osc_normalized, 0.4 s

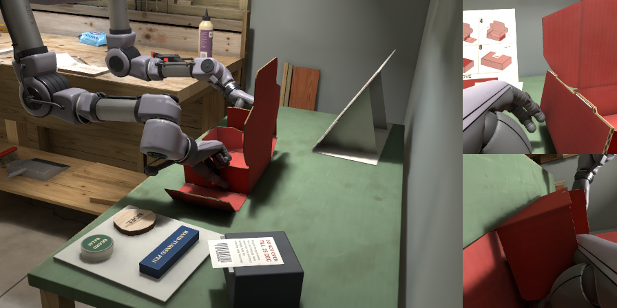R 551 -131 20, 63 20 -75, -14 98 14, 0, tips 13 41 124, 21 53 126, 5 52 124, -12 44 56, -28 40 51. L 518 182 49, 26 -55 -79, -96 -12 -24, 57, tips 15 -12 124, 24 -86 125, 5 -82 125, -11 -40 66, -27 -37 59. Base. Camera 876 -1056 515, -29 87 -39, 94 34 5

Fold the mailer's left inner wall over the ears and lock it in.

[0.000, 0.000, 0.000, 0.000, 0.000, 0.000, 1.00, 0.000, 0.000, 0.000, 0.000, 0.000, 0.000, 0.000, 0.000, 0.000, 0.000, 0.000, 0.000, 0.000, 0.000, 0.000, 0.021, -0.203, 0.087, -0.185, -0.288, 0.218, -0.16, 0.000, 0.000, 0.000, 0.000, 0.020, 0.001, 0.000, 0.000, 0.000, 0.000, 0.000, 0.000, 0.000, 0.000, 0.000, 0.000, 0.000, 0.000]
